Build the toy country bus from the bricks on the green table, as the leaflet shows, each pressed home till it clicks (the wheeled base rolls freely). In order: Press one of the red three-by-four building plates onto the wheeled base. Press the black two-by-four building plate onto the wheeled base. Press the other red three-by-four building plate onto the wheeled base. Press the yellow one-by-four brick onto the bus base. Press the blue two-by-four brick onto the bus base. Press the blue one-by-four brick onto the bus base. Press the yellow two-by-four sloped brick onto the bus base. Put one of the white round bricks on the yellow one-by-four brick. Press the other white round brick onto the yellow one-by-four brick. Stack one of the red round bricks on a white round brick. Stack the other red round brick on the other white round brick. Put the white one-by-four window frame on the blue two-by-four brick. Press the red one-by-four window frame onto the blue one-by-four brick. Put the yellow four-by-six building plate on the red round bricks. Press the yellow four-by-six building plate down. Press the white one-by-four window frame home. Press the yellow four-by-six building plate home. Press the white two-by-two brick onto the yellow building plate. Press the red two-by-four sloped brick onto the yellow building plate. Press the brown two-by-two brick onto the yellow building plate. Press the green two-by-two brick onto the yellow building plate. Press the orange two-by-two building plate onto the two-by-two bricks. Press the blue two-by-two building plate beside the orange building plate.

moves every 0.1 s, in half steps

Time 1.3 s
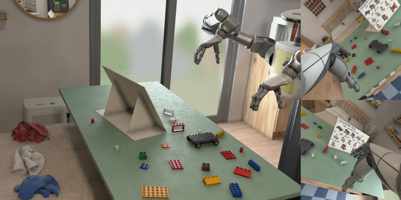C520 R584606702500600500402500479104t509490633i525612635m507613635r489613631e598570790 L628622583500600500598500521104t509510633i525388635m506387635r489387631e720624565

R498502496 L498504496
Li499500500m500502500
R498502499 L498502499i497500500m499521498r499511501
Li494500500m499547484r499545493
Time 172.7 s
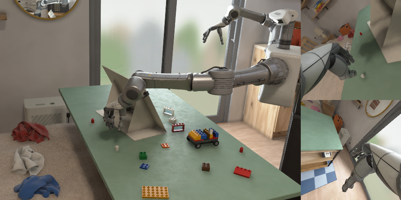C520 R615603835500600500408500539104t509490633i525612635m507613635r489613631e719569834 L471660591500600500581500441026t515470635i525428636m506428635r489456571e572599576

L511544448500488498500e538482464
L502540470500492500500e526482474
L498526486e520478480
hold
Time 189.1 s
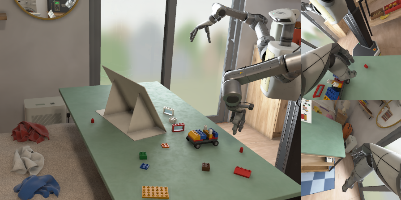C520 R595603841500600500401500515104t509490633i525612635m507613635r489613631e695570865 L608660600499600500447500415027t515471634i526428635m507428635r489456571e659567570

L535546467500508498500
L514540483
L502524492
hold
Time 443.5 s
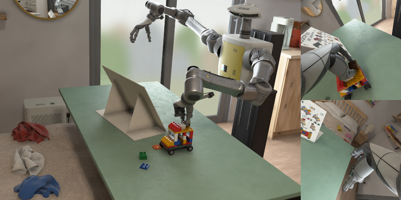C520 R493604819500600500407500463104t509490633i525612635m506613635r489613631e566573891 L548656608511599509540503408012t516468633i521427635m507452567r489454560e622619612

Lt515470488i502534486
Lt515471488i494535483
Lt515471488i498535484
Lt515469488i506530489
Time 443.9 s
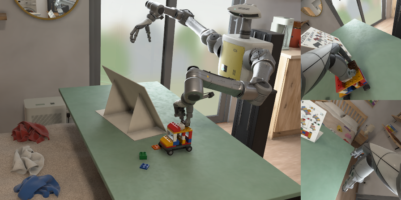C520 R493604819500600500407500463104t509490633i525612635m506613635r489613631e566573891 L548656608511599508540503408012t516468633i517427635m507452567r489454560e622619612

Lt514472490i504527491
L499502496t512477492i501525491
L500498497t511481494i500523492
L500498497t510483495i503519495
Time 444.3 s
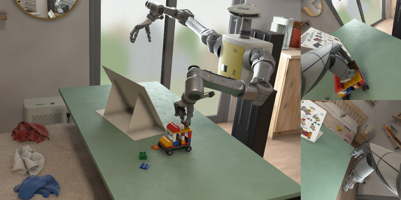C520 R493604819500600500407500463104t509490633i525612635m506613635r489613631e566573891 L549655608511599508540503408013t516468633i516427635m507452567r489454560e623619612

L499498496t509484495i502518495
L497500497t509484495i502517495
Lt508485496i502516495
Lt508486497i502516496
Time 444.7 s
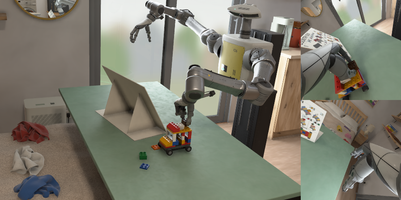C520 R493604819500600500407500463104t509490633i525612635m506613635r489613631e566573891 L549654608511599508540503408013t515469633i516427635m507452567r489454560e624618612

Lt508486497
Lt508485496i502515496
Lt508486496
Lt508486496
Lt508486496
Lt508486496
Lt508486496
L495504494t508486496
L490504493t508486496
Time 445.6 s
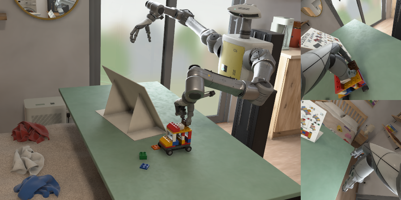C520 R493604819500600500407500463104t509490633i525612635m506613635r489613631e566573891 L549654608511599508540503408014t515469634i516427635m507452567r489454560e624618612

L486504491499498501500t508486496
L485504490t508486496
L488502490t508486496
L489504491t508486496
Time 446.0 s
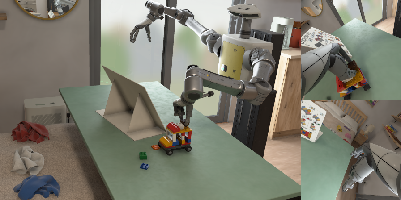C520 R493604819500600500407500463104t509490633i525612635m506613635r489613631e566573891 L547655607511599508540503409014t515469633i516427635m507452567r489454560e622618613

Lt508486497
Lt508486497
Lt508486496
Lt508486496i502514496
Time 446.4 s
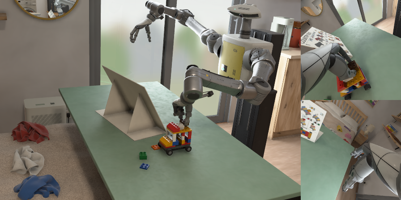C520 R493604819500600500407500463104t509490633i525612635m506613635r489613631e566573891 L547655607511599508540503409014t515469634i516427635m507452567r489454560e621618613

Lt508486496
Lt508486496
Lt508486497
Lt508487497
Lt508487497
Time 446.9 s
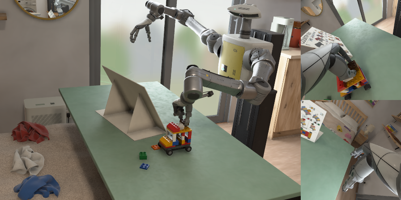C520 R493604819500600500407500463104t509490633i525612635m506613635r489613631e566573891 L547655607511599508540503409014t515469634i516427635m507452567r489454560e621618613

Lt508486496
Lt508486496
Lt508486496
L495504494t508486497
L495506494t508486497
L493508495499500499500t508486497
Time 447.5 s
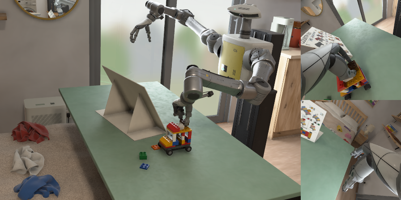C520 R493604819500600500407500463104t509490633i525612635m506613635r489613631e566573891 L547655607510599508540503409014t515469634i516427635m507452567r489454560e621618613

Lt508486496
L495504494t508486496
L496504493t508486496
Lt508486496
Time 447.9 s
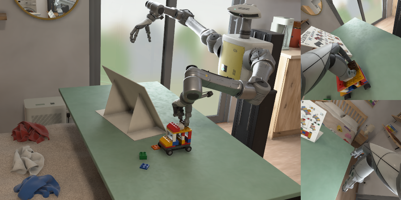C520 R493604819500600500407500463104t509490633i525612635m506613635r489613631e566573891 L547655607511599507540502408014t515469634i516426635m507452567r489454560e621618613

L494504497t508486496
Lt508487496
Lt508487497
L495506494t508486497
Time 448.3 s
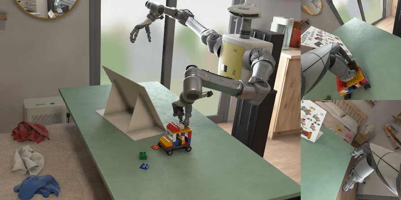C520 R493604819500600500407500463104t509490633i525612635m506613635r489613631e566573891 L547655607511599507540502408014t515469633i516427635m507452567r489454560e621618613

Lt508486497
L495506494t508486497
Lt508486496
Lt508486496
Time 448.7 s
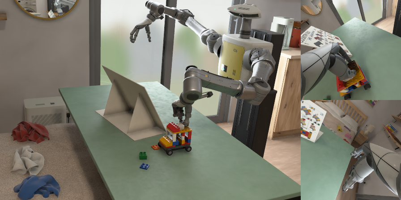C520 R493604819500600500407500463104t509490633i525612635m506613635r489613631e566573891 L547656607511599507540502408014t515469634i516427635m507452567r489454560e621618613

Lt508486496
Lt508486496
Lt508486496
Lt508486497
Lt508486497
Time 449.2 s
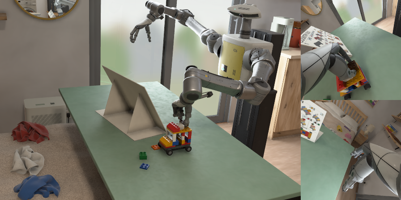C520 R493604819500600500407500463104t509490633i525612635m506613635r489613631e566573891 L547656607511599507540502408014t515469634i516427635m507452567r489454560e621618613

Lt508482495i503519495
L495508494t508478493i503522493
L495512494t508478493
L496514496t508477493i503523493
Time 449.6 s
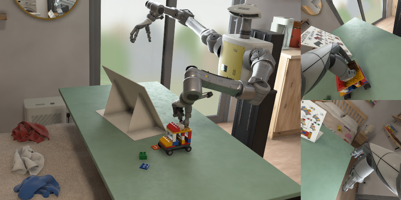C520 R493604819500600500407500463104t509490633i525612635m506613635r489613631e566573891 L547656607511599507540502408013t515469634i516427635m507452567r489454560e620618613

L496516496t508477493
L495518494t508477492e539496486
L495520494t508477492e540492485
Lt508477493e540494485
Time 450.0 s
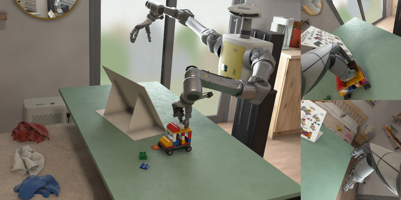C520 R493604819500600500407500463104t509490633i525612635m506613635r489613631e566573891 L547656607511599507540502409013t515469634i516427635m507452567r489454560e621618613

Lt508477493
Lt508477493
L495518494t508477493
L495514494t508477493
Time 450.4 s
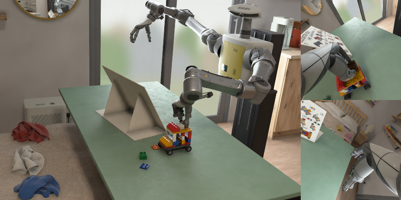C520 R493605819500600500407500463104t509490633i525612635m506613635r489613631e566573891 L547656607511599507540502409013t515469634i516427635m507452567r489454560e621618613

L495510494t508477493
Lt508477493
L496508493t508477493
Lt508477492
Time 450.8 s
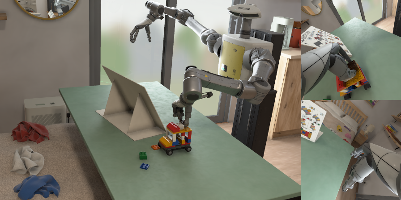C520 R493605819500600500407500463104t509490633i525612635m506613635r489613631e566573891 L547656607511599507540502408013t515468634i516427635m507452567r489454560e621617613

Lt508477493
L496510496t508477493
Lt508477493
Lt508477493
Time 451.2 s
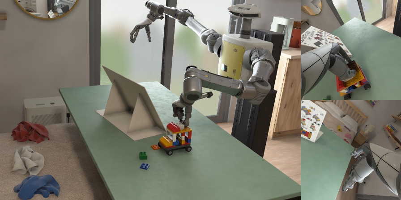C520 R493604819500600500407500463104t509490633i525612635m506613635r489613631e566573891 L547656607511599507540502408013t515469634i516427635m507452567r489454560e621617613

Lt509477493
Lt509476492i504524493
L495512494t509471489i505528490
L495514494t509471489i505529490
L495518494t509471489i505529489
L495522494t509471489
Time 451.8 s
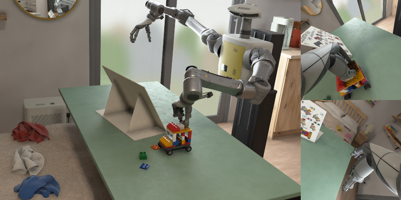C520 R493604819500600500407500463104t509490633i525612635m506613635r489613631e566573891 L547656607511599507540502409013t515468634i516427635m507452567r489454560e621618613

L495526494t509471489
L496530493t509471489
L496532493t503471489i505530489
Lt503471489
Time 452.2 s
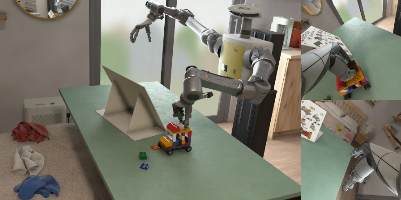C520 R493604820500600500407500463104t509490633i525612635m506613635r489613631e566573891 L547656607510599507540502409013t516468633i516427635m507452567r489454560e620618613

Lt503471489
Lt503471489
L496528493t503471489
L497522494t503471489
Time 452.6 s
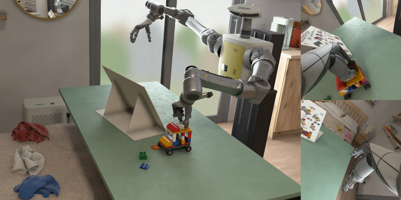C520 R493605820500600500407500463104t509490633i525612635m506613635r489613631e566573891 L546656607510599506540502409013t516469633i516427635m507452567r489454560e620618613

L496516493t503471489
L496512493t503471489
Lt503471489
L497512494t503471489
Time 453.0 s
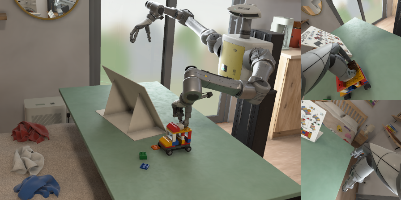C520 R493605819500600500407500463104t509490633i525612635m506613635r489613631e566573891 L546656607511599507540502408013t515469633i516428635m507452567r489454560e620618613

Lt503471489
Lt503471489
Lt503471489
Lt503471489
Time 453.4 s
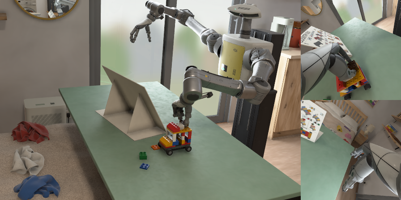C520 R493604819500600500407500463104t509490633i525612635m506613635r489613631e566573891 L547656607511599507540502408013t515469633i516428635m507452567r489454560e621618613

Lt503471490i505529490
L496510493t503474491i505526491
L496508493t502476492i504524492
Lt502477493
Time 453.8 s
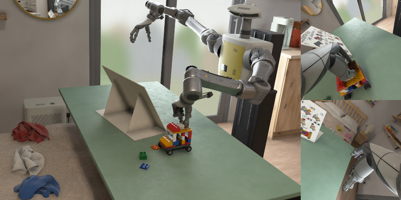C520 R493604819500600500407500463104t509490633i525612635m506613635r489613631e566573891 L547656607511599507540502408013t515469633i517427635m507452567r489454560e621618613

L495506494t502478493i502523493
L500506497t502478493i503522493
L508506500t502478493
L517506503t502478494i503521494
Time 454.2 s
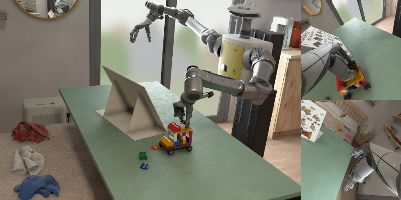C520 R493604819500600500407500463104t509490633i525612635m506613635r489613631e566573891 L548656608511599507540502409013t515469634i516428635m507452567r489454560e622618612

L521506505t502479494
L528506510t502479494
L533506513t502479494
L539506516t502479494
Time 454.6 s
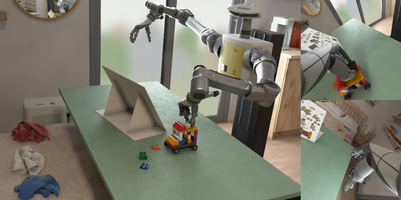C520 R493604819500600500407500463104t509490633i525612635m506613635r489613631e566573891 L555656611511599507540502409013t515469634i516427635m507452567r489454560e631619610

L545506519t502479494i503520494
L546506520t502479493
L546506520t502479493
L540506517t502479494
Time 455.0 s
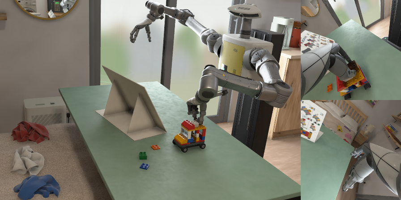C520 R493604819500600500407500463104t509490633i525612635m506613635r489613631e566573891 L564656616511599506540502408013t515469634i516427635m507452567r489454560e643618607

L536506516t502479494
L531506513t502479494
L525506509t502479493
L518506508t502479494
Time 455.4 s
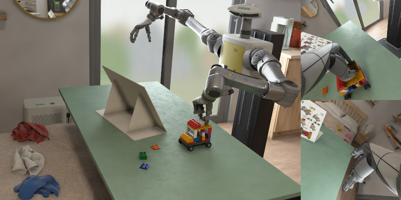C520 R493604819500600500407500463104t509490633i525612635m506613635r489613631e566573891 L572656619511599507540502408013t515469634i516427635m507452567r489454560e652617606

L513506505t502479493e551470496
L506506500t502479494e543468496
Lt502479494e535474497
Lt502479493
